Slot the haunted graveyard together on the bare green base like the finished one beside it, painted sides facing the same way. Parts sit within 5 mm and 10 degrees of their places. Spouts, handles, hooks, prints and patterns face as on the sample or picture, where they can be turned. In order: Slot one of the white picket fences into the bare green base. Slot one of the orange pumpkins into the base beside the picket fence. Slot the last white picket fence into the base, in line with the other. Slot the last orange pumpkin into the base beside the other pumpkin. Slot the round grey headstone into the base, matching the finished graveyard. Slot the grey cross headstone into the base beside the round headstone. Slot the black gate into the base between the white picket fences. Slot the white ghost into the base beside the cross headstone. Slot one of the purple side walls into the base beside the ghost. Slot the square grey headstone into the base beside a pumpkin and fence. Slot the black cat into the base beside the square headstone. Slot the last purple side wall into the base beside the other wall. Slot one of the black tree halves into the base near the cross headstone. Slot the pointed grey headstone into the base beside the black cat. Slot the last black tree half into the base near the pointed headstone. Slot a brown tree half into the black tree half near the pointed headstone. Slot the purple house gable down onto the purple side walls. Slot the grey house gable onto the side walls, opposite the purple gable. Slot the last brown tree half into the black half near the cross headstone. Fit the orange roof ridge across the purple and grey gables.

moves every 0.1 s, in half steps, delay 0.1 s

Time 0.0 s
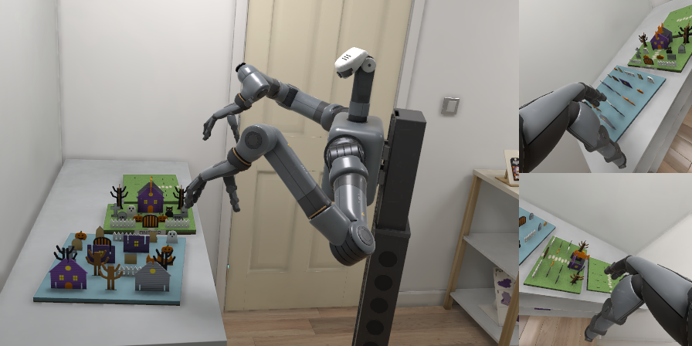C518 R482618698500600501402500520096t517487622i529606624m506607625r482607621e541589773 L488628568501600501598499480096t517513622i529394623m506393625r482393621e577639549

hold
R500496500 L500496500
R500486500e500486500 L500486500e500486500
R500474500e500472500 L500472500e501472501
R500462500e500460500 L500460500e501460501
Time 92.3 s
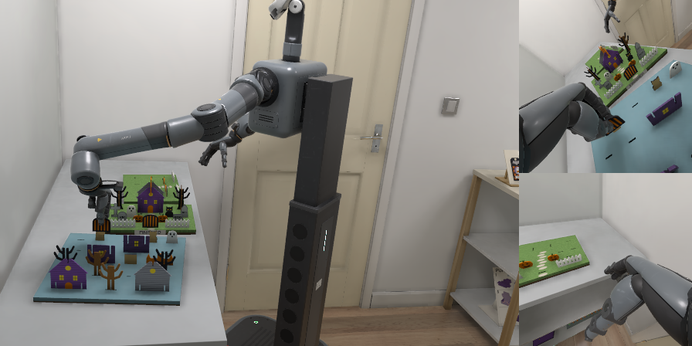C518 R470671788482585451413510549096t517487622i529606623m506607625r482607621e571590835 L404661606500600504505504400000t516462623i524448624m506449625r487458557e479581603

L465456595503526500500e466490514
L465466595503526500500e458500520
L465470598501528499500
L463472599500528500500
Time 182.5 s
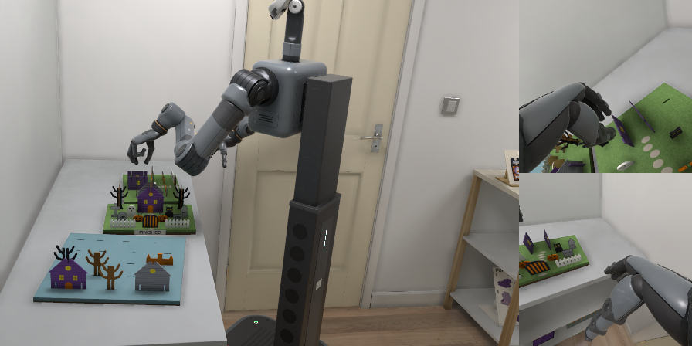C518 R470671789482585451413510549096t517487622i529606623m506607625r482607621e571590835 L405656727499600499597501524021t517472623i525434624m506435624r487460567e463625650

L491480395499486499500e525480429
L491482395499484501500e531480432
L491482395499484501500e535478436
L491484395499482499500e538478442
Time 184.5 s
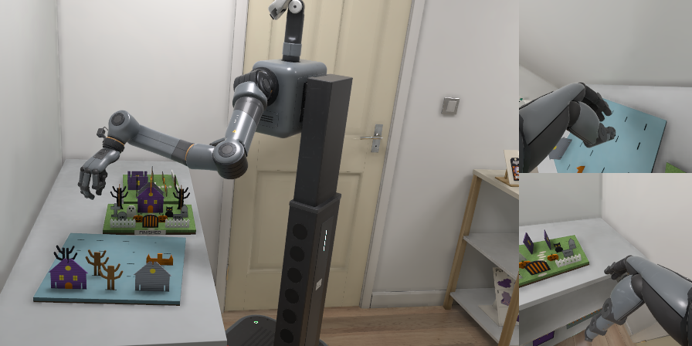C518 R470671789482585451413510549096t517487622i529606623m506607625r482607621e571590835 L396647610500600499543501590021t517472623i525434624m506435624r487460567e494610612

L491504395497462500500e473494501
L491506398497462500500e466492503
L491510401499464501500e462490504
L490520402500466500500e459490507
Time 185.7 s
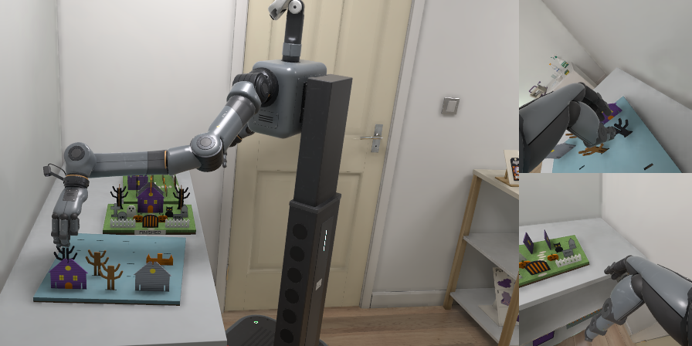C518 R470671789482585451413510549096t517487622i529606623m506607625r482607621e571590835 L392661563502600498493502600021t517472623i525434624m506435624r487460567e477608616

hold
L500500500
L500502500t500498500i500501500m500502500
L500514500t500496500i500503500m500504500
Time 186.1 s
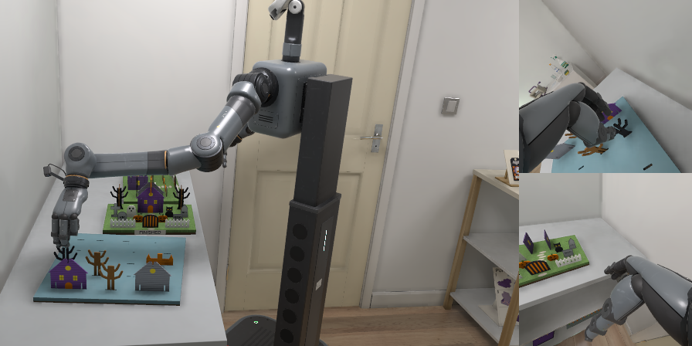C518 R470671789482585451413510549096t517487622i529606623m506607625r482607621e571590835 L392661563501600498493502600021t517472623i525434624m506435624r487460567e477608616

L499526501t500496500
L500532503t500496500i500503500m500504500
L500534503t500496500i500503500m500504500
L500526500t500496500i500503500m500504500
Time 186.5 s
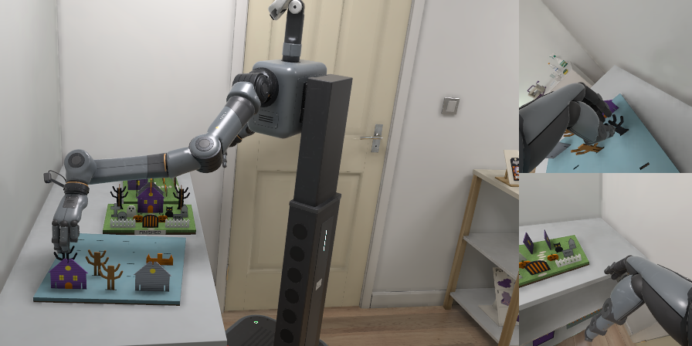C518 R470671789482585451413510549096t517487622i529606623m506607625r482607621e571590835 L392667564501600498493502600012t517468623i525437624m506440624r487460567e476609617

L500516500t500496500i500504500m500504500
L500506500t500496500m500504500
Lt500496500i500504500m500504500
Lt500496500i500504500m500504500
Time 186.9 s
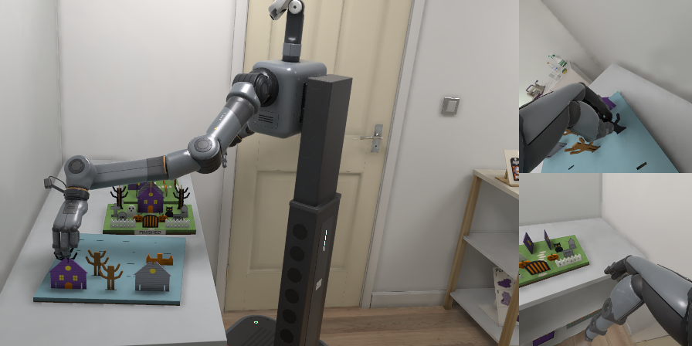C518 R470671789482585451413510549096t517487622i529606623m506607625r482607621e571590835 L392670563501600498494502600003t517463623i525441624m506445624r487460567e476610618

Lt500499500i500504500m500499500
Lt500501500i500504500m500499500
Lt500498499i500500501m500501499
Lt501487496i500504498m500507497r500500499
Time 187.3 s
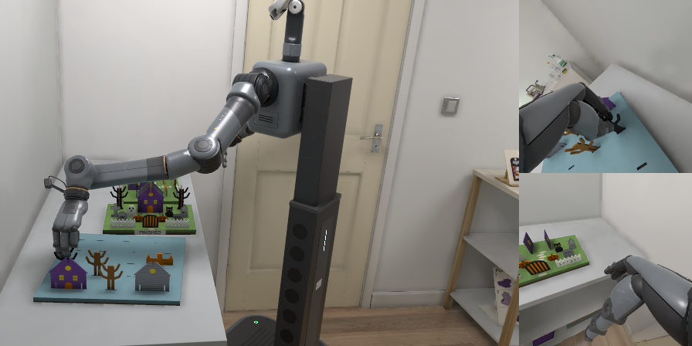C518 R470671789482585451413510549096t517487622i529606623m506607625r482607621e571590835 L392670563501600498494502600001t517463624i524445625m506445625r487460567e476610618

Lt503476491i499509496m500512495r500500497
L500498500t504471486i499514493m500514493
L500488500r500500497
L500474503t504473487m500515492r500500497
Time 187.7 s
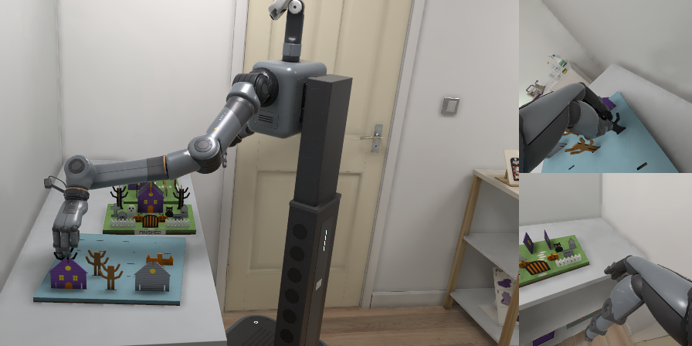C518 R470671789482585451413510549096t517487622i529606623m506607625r482607621e571590835 L392670563501600498493502600000t516459623i524445624m506446625r487460564e476610618

L497456517i499514494r500500497
L494444534499504501500r500500497
L487444561499514501500e518494487
L482454583500524500500m500514492r500499497e518498490
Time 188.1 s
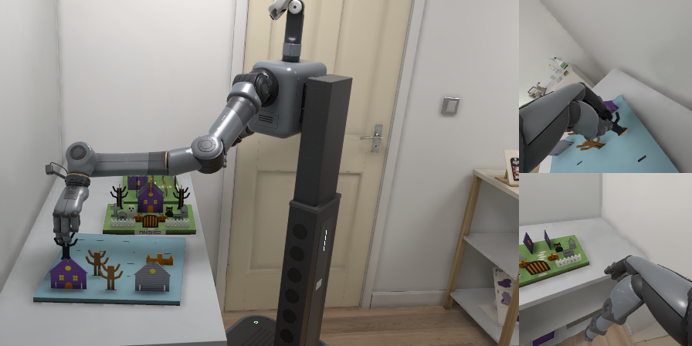C518 R470671789482585451413510549096t517487622i529606623m506607625r482607621e571590835 L391660569500600497496503600000t516459623i524445624m506447624r487460560e478609616

L479466595501530499500e517502494
L479478598501534499500
L476484600500538500500i499515493r500499499
L477486602500538500500
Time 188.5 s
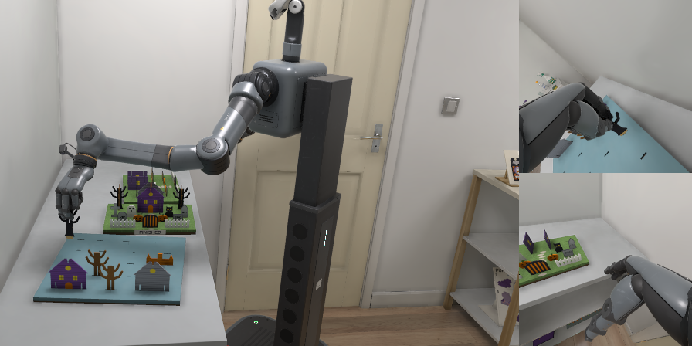C518 R470671789482585451413510549096t517487622i529606623m506607625r482607621e571590835 L386653589500600497520503598000t516459623i524445624m506447624r487459558e482609615

L479488603500536500500
L477488605500534500500r500499499
L477490605500534500500e486500506
L477490605500532500500e482498507
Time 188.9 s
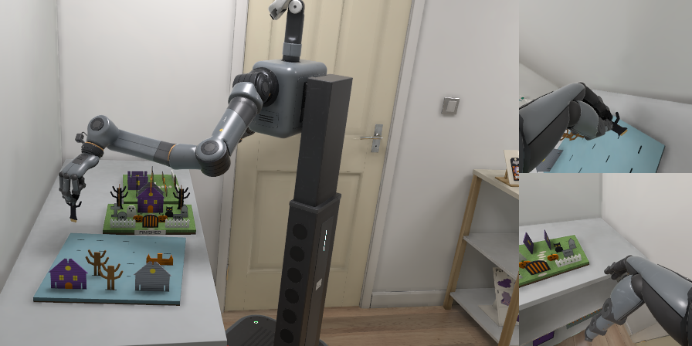C518 R470671789482585451413510549096t517487622i529606623m506607625r482607621e571590835 L381651609499600496542504591000t516459623i524445624m506447624r487458557e482611616

L480490605500532500500e479500510
L483490605503530500500
L486490605503528500500
L489490605500528500500
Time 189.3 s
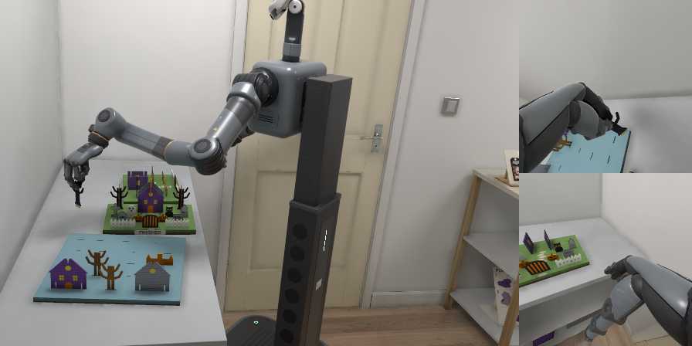C518 R470671789482585451413510549096t517487622i529606623m506607625r482607621e571590835 L377648632499600497563504578000t516459623i524445624m506447624r486457556e477611619

L492490605500528500500
L494490607501526501500e472502523
L499492606501524501500e470502524
L502492606500524500500
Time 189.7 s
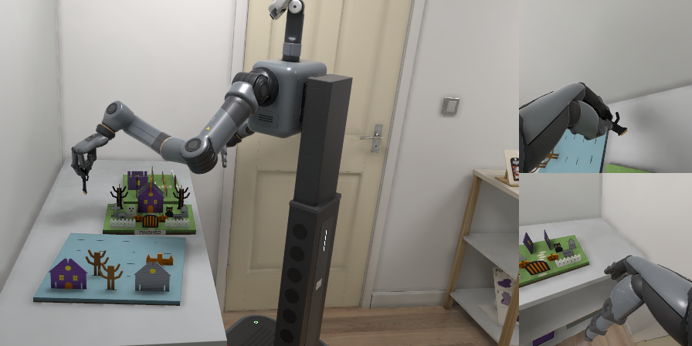C518 R470671789482585451413510549096t517487622i529606623m506607625r482607621e571590835 L374646658497600497579504562000t516459623i524445624m506447624r486457556e471612624

L504494606501522499500
L507492606500522500500
L510494606500520500500
L513494606501518501500
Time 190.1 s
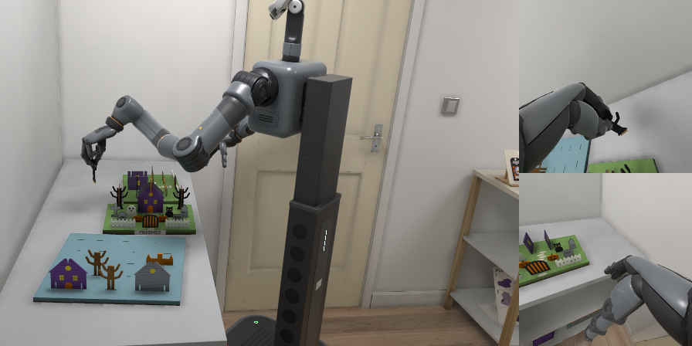C518 R470671789482585451413510549096t517487622i529606623m506607625r482607621e571590835 L376645681497600497588504547000t516459623i524445624m506447624r486457556e464614631

L516494606501518501500e470506544
L519494603501518499500
L521496603501516499500t505474488m500515492
L523496605500514500500
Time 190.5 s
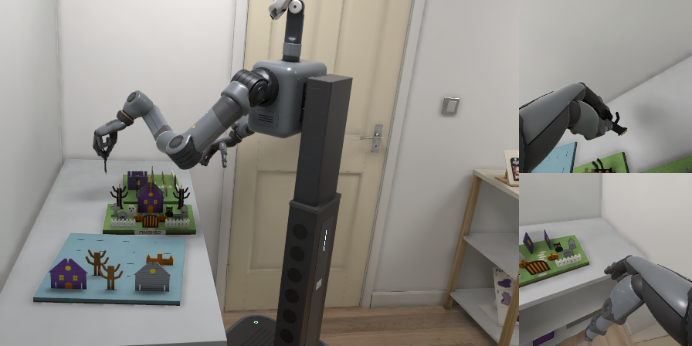C518 R470671789482585451413510549096t517487622i529606623m506607625r482607621e571590835 L379643705497600498593504535000t516459623i524445624m506447624r486457556e457616641

L526496605500512500500
L526498605503512500500e479504564
L524502603503510500500e480500565
L526508602500510500500
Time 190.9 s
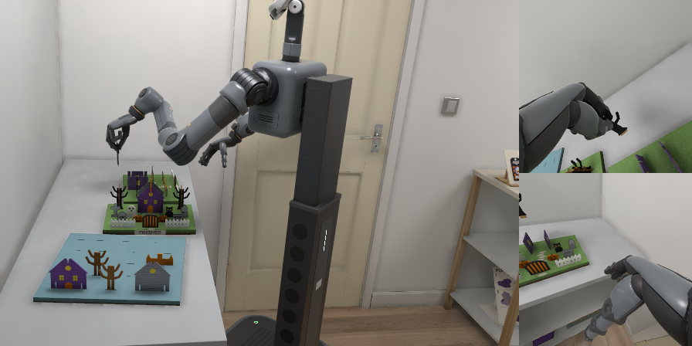C518 R470671789482585451413510549096t517487622i529606623m506607625r482607621e571590835 L384643728496600498596504527000t517459623i524445624m506447624r486457556e452618655

L526516602500510500500
L524526600
L523542593501504501500
L520556582501504501500
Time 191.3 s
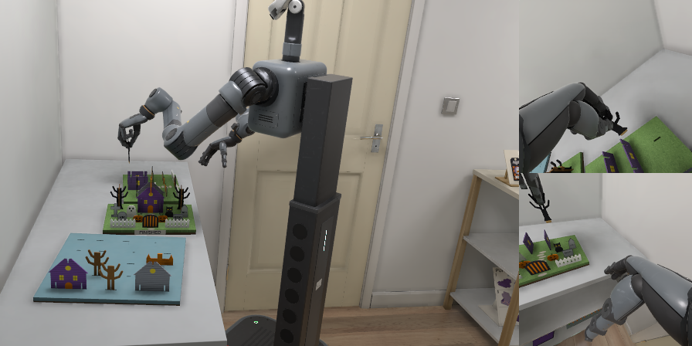C518 R470671789482585451413510549096t517487622i529606623m506607625r482607621e571590835 L389647750496600498598504521000t517459623i524445624m506447624r486457556e450618672

L514564557e507504541
L509566534
L503554514
L500536503
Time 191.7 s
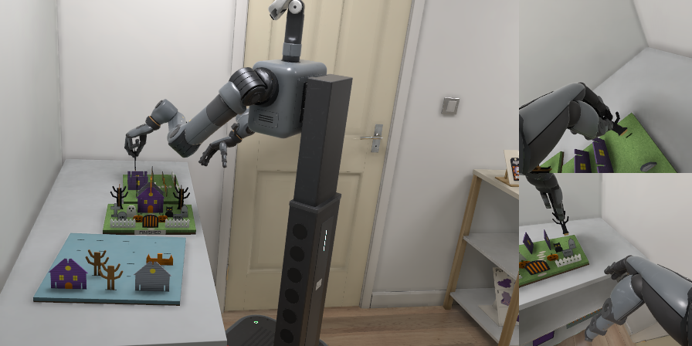C518 R470671789482585451414511549096t517487622i529606623m506607625r482607621e571590835 L392661761496600498598504520000t517459623i524445624m506447624r486457556e452619682

L501516499
hold
hold
L499500499
hold
